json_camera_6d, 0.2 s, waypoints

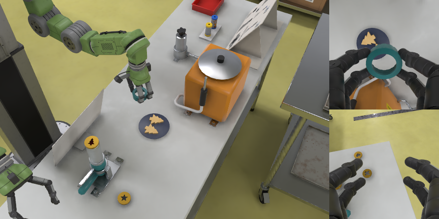R -339 279 932, 59 79 17, -66 60 -45, 66, tips 18 -41 147, 18 41 147, -18 41 147, -18 -41 146. L -93 -63 1292, 0 60 80, -50 -69 52, 42, tips 19 29 146, 18 -29 146, -18 -28 146, -18 28 146. Base. Camera 1187, 0 -61 -80
{"right": {"position": [-0.339, 0.279, 0.932], "rotation": [0.462, -0.153, -0.873, -0.662, 0.596, -0.455], "gripper": 0.066, "thumb": [0.018, -0.041, 0.147], "index": [0.018, 0.041, 0.147], "middle": [-0.018, 0.041, 0.147], "ring": [-0.018, -0.041, 0.146]}, "left": {"position": [-0.093, -0.063, 1.292], "rotation": [-0.866, 0.402, -0.298, -0.500, -0.690, 0.523], "gripper": 0.042, "thumb": [0.019, 0.029, 0.146], "index": [0.018, -0.029, 0.146], "middle": [-0.018, -0.028, 0.146], "ring": [-0.018, 0.028, 0.146]}, "base": [0.000, 0.000, 0.000]}

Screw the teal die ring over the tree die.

{"right": {"position": [-0.339, 0.279, 0.932], "rotation": [0.463, -0.153, -0.873, -0.661, 0.597, -0.455], "gripper": 0.066, "thumb": [0.018, -0.041, 0.147], "index": [0.018, 0.041, 0.147], "middle": [-0.018, 0.041, 0.147], "ring": [-0.018, -0.041, 0.146]}, "left": {"position": [-0.119, -0.042, 1.251], "rotation": [-0.737, 0.539, -0.408, -0.676, -0.585, 0.449], "gripper": 0.028, "thumb": [0.018, 0.016, 0.143], "index": [0.018, -0.009, 0.141], "middle": [-0.018, -0.011, 0.141], "ring": [-0.018, 0.009, 0.140]}, "base": [0.000, 0.000, 0.000]}
